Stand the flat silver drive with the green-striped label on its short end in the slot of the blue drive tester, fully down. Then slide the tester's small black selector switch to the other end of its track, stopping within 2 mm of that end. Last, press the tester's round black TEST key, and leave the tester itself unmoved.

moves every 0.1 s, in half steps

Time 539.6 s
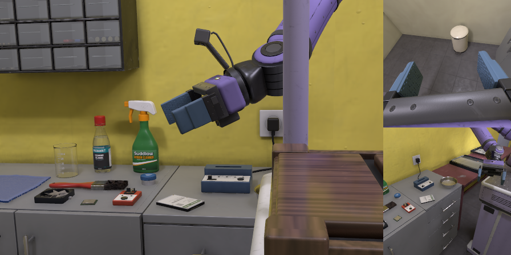C510 R490535453410537479478502597094e591462533

R501498498
R500500503500496500500
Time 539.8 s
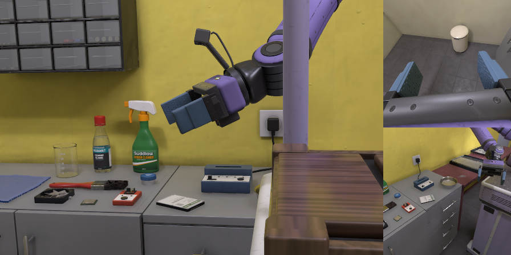C510 R490535454410537478477502597094e592462533

R498502513503490500500
R497504535506478499500
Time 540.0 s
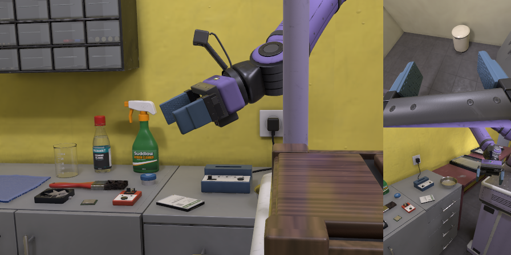C510 R490536456411538474472501596094e594463534

R495508558508464499500
R495512578511454498500
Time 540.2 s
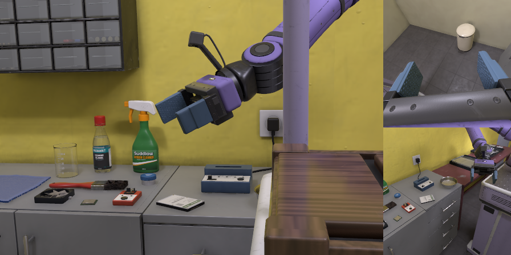C510 R489537463416539462458498591094e602466537

R496514586513448499500
R497516592513446499500
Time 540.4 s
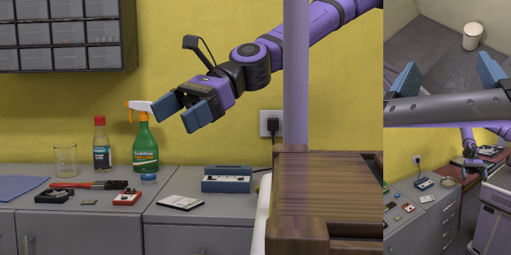C510 R488539473425542448441494580094e610474540

R498518595512444497500
R498520598514440495500e493548512
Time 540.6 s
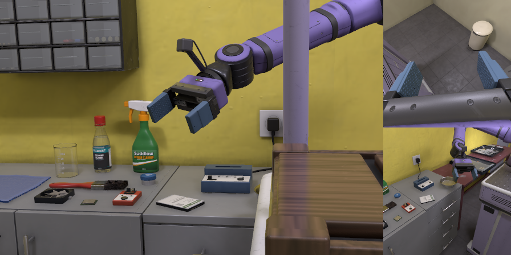C510 R488541484439545435425491566094e614484543

R499524600515436496500e454508501
R498528608514432498500e430506498
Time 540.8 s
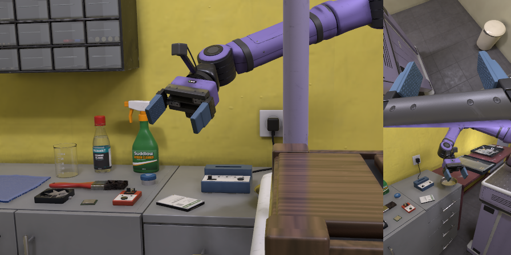C510 R488544496456550425411489545094e610485544

R499536610514430498500e411526500
R499546610517428497500e396542496
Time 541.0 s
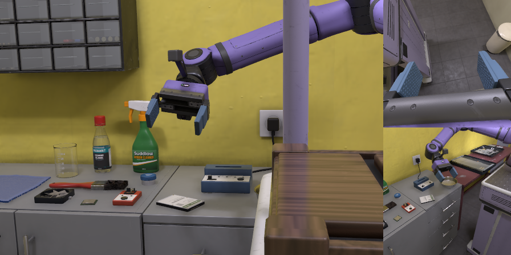C510 R488548509477554419403487519094e601488544

R498554608518428496500e384548490
R499560606518428496500e375550481
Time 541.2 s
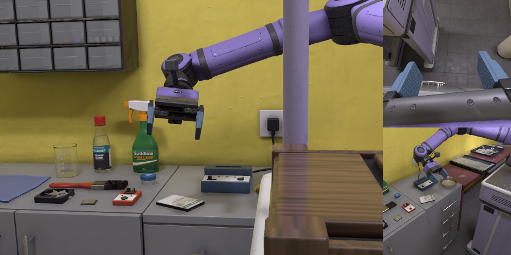C510 R488554521499559419401488492094e590494543

R501568604518426496500e370554472
R499574603518426496500
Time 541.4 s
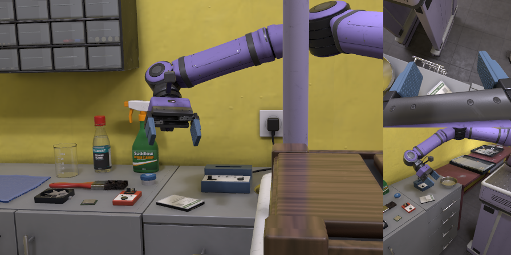C510 R488562533521564426407490465094e576500540

R498578598515430496500
R498580590515434496500e365542434
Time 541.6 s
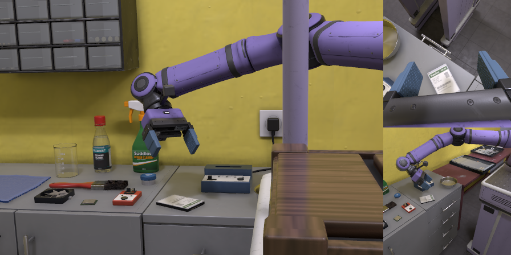C510 R488571544539567437419493442094e562506535

R497568575515442496500e382534434
R495546558514454498500
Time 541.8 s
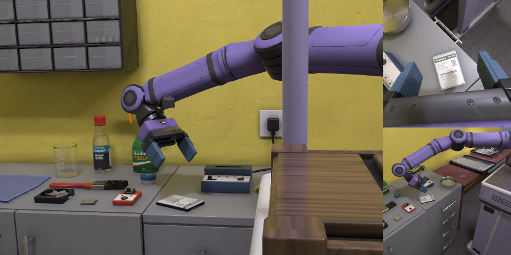C510 R487578552552569449432497427094e549510528

R497532538510470500500
R497516518507482500500
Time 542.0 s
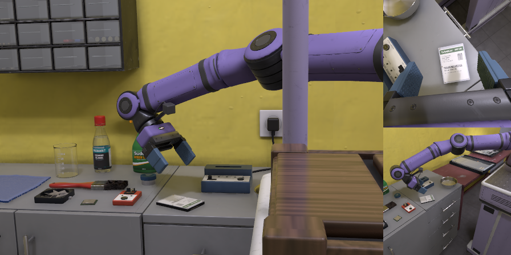C510 R487581556556570456439499421094e544515524

R499506504
hold
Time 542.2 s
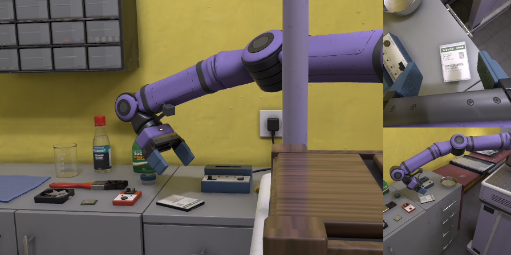C510 R487581557557570458440500420094e542516523

R500498497
hold
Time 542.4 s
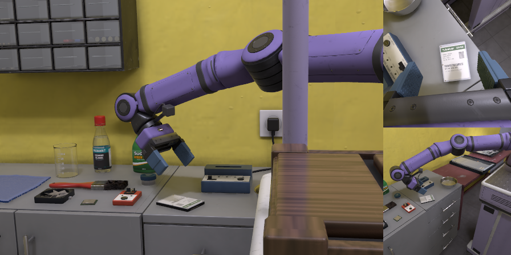C510 R487581556557571458440500420094e542516523

hold
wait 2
R502494497
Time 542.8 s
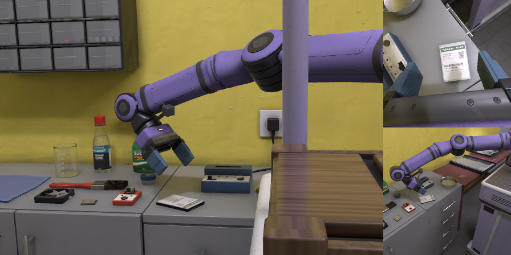C510 R487581556557571458440500420094e542516523

hold
hold
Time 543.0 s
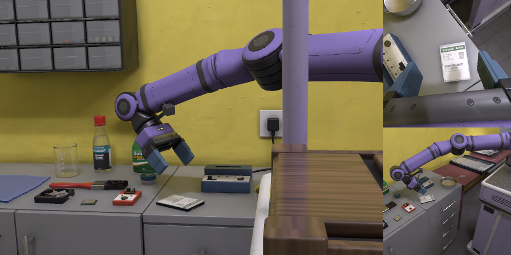C510 R487581556557571458440500420094e542515523

hold
R502504497
R502516494
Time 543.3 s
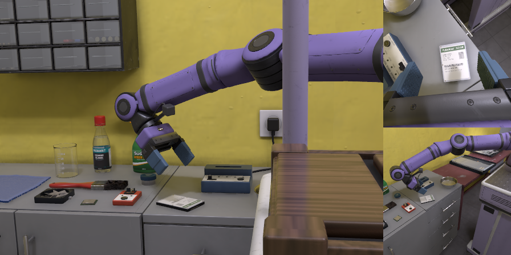C510 R487581556557571458440500420094e542515523

R500534490
R499548487
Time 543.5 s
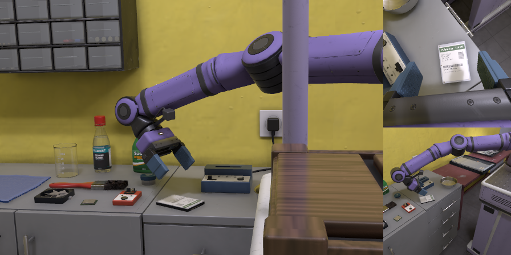C510 R487585556557571458440500420094e542517522

R503558485
R504558488
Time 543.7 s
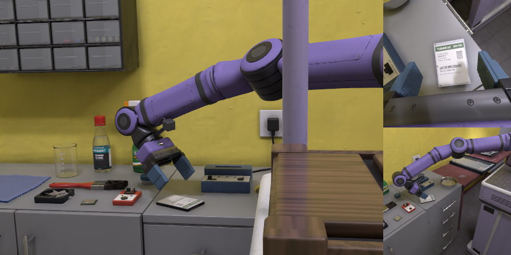C510 R487592554557571458440500420094e541521522

R504550491
R505538494
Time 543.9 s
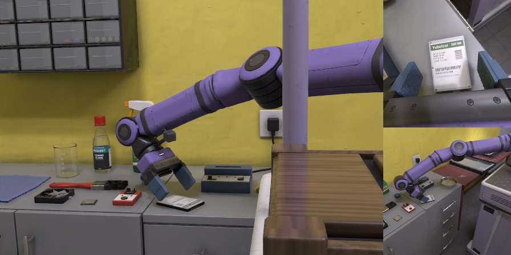C510 R487598553557570458440500420094e541525521

R504522495
R502510497
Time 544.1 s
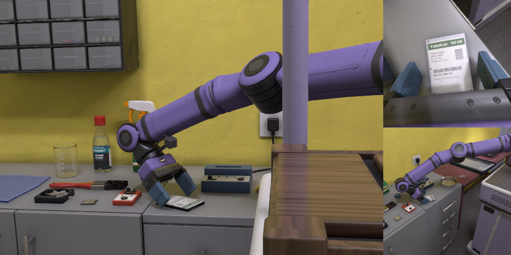C510 R488601553557571458440500420094e540527520

hold
hold
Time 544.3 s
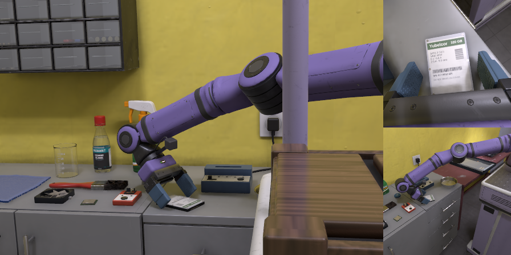C510 R488601553557571458440500420094e540528520

R500496497500500500461
hold
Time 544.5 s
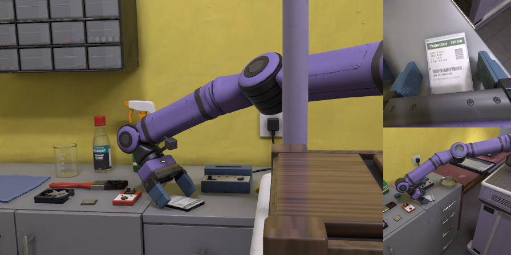C510 R488601553557571458440500420088e540528520

hold
hold
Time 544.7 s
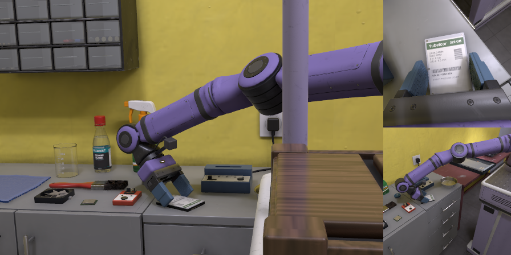C510 R488601553557571458440500420069e540528520

hold
hold
R501486498
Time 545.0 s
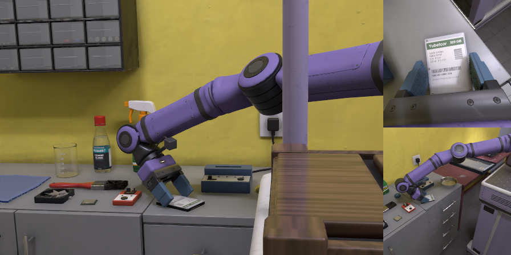C510 R488601553557570458440500420069e540528520

R503472500503502502500
R506446505512506507500e542432538
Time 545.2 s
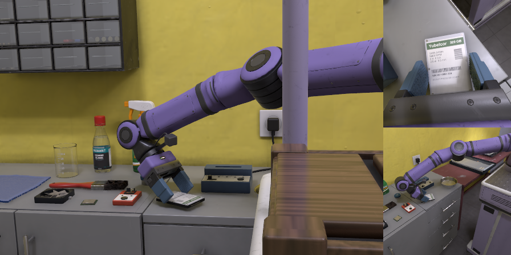C510 R488598553556572459439501420069e541525521

R512422511523512509500
R521414523538522515500
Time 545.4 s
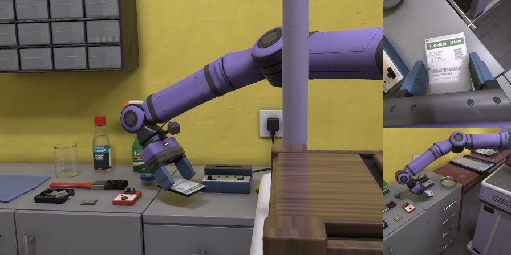C510 R489589555551578464435507424069e548514527

R530420530549530521500
R538430535555532523500e598362532
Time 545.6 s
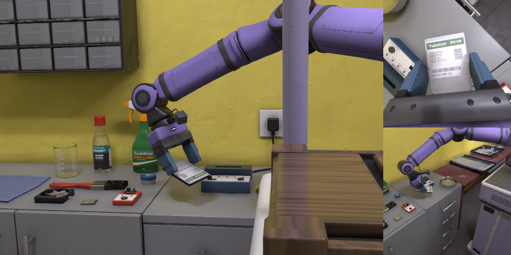C510 R493581559540588475426516435069e558498532

R539440538558532522500e588376515
R539456541557532524500
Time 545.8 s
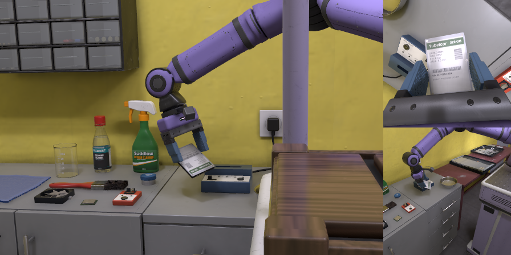C510 R497576563530595492417522449069e567484534

R541468542557532524500
R545480543556532521500
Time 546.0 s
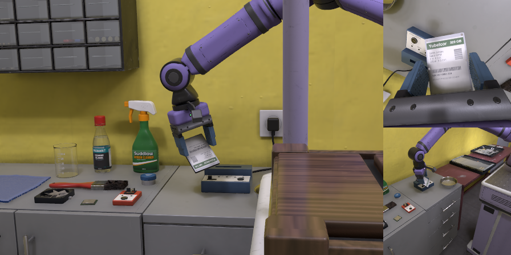C510 R502573568521597509409523464069e574473533

R545486543558532522500
R546492546557532524500e511434471
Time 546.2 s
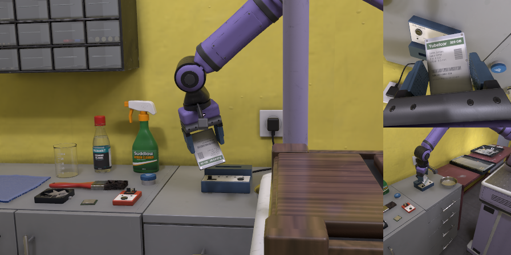C510 R507572573515595528404521480069e576463529

R546496546555532523500e495448469
R545502543553532522500e478462469
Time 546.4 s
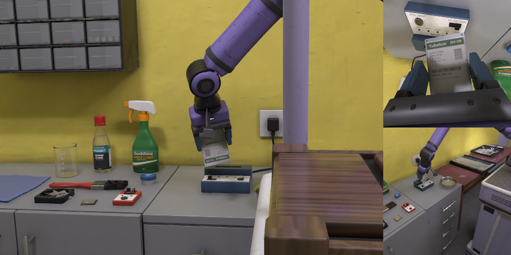C510 R512573579512589545401515496069e577458526

R543504539552530521500e469478475
R538508533545526516500e473496486
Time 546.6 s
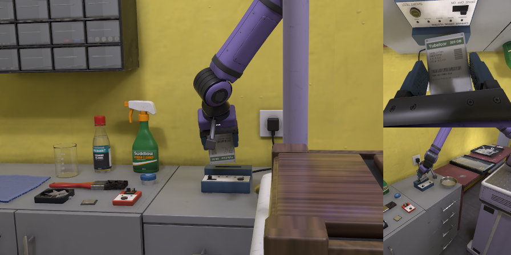C510 R517573583511580559401507508069e574455523

R530508524535520513500
R517504515521512508500
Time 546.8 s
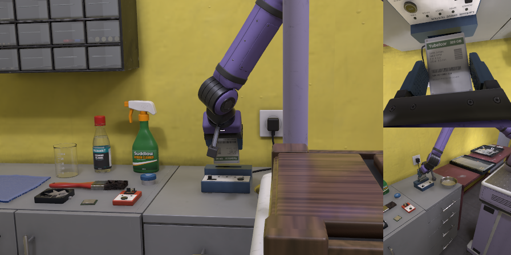C510 R520575585511574567401502515069e572455523

R508500506512506504500
R503498500
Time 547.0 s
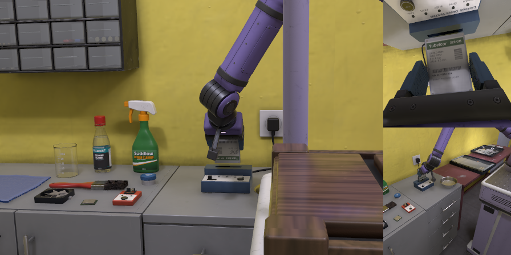C510 R520575586512572569401500517069e571456523

R501498498
hold
hold
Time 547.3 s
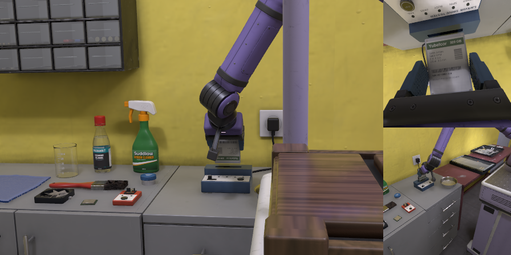C510 R520575586512571569401500517069e571456523

R502500507
R504502515
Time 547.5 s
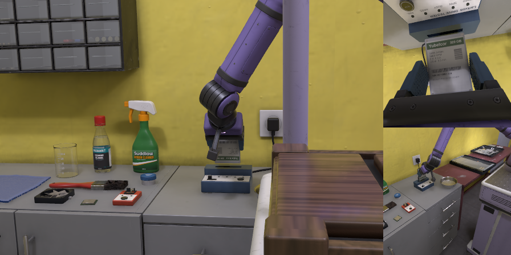C510 R520575587512571569401500517069e571456523

R505506521
R504510518
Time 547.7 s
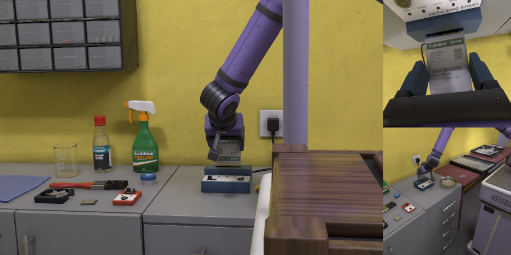C510 R521576589512572569401500517069e571458524

R503512510
R500510503
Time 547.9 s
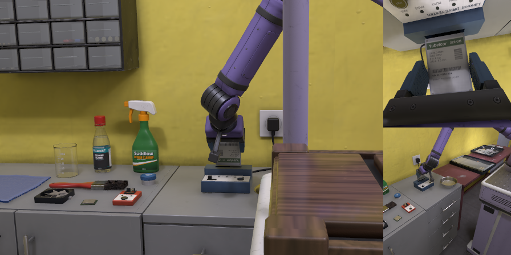C510 R521578590512572569401500517069e571459525

R501510498500498500500
R501510498
